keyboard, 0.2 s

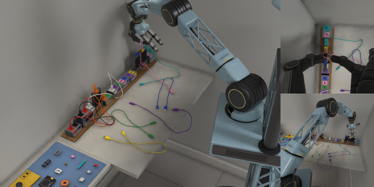R -13 1267 2162, 10 97 22, 86 3 -51, 19, tips 0 -22 157, 30 125 157, 0 20 160, -30 125 157. Base. Camera 2290, -1 61 79, 100 2 0

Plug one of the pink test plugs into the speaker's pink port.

> d1 f4 w10 l1
